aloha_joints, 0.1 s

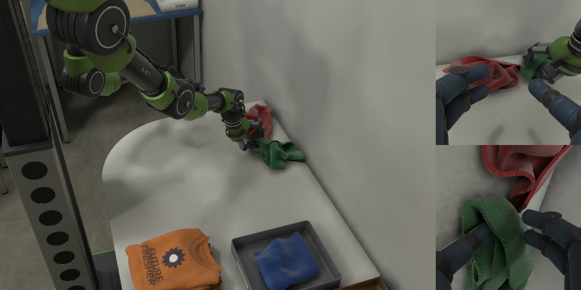R joints -38 30 35 -11 -62 18, 597 114 48, 69 20 -70, 60 39 70, 28, tips 0 -23 146, 12 22 147, -12 22 147. L joints 48 -14 87 72 -106 -13, 429 269 171, 90 -36 -25, -37 -93 -1, 40, tips 0 29 145, 12 -28 147, -12 -28 147. Torso joints 777. Base. Camera 61 -1103 1152, 23 72 -65, 95 -30 0
[0.840, -0.250, 1.518, 1.262, -1.849, -0.224, 0.31, 0.000, 0.029, 0.145, 0.012, -0.028, 0.147, -0.012, -0.028, 0.147, -0.667, 0.526, 0.606, -0.187, -1.090, 0.317, 0.22, 0.000, -0.023, 0.146, 0.012, 0.022, 0.147, -0.012, 0.022, 0.147, 0.777, 0.000, 0.000, 0.000]

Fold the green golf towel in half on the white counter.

[0.840, -0.251, 1.519, 1.262, -1.849, -0.225, 0.31, 0.000, 0.029, 0.145, 0.012, -0.028, 0.147, -0.012, -0.028, 0.147, -0.663, 0.574, 0.521, -0.191, -1.054, 0.320, 0.22, 0.000, -0.023, 0.146, 0.012, 0.022, 0.147, -0.012, 0.023, 0.147, 0.777, 0.000, 0.000, 0.000]
